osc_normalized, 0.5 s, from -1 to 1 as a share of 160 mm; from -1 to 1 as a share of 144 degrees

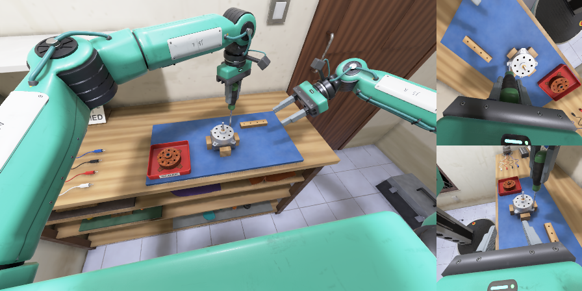R 508 -295 201, -1 82 -58, 100 0 0, 58. L 611 -151 219, 0 0 -100, -55 84 0, 29. Base. Head -10 50. Camera 131 -16 548, 63 -11 -77, -17 -98 0

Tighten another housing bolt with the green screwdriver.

[0.000, 0.000, 0.000, 0.000, 0.000, 0.000, -0.06, -0.002, -0.001, -0.001, -0.003, 0.000, -0.438, 1.00, 0.000, 0.000, 0.000, 0.000, 0.000]
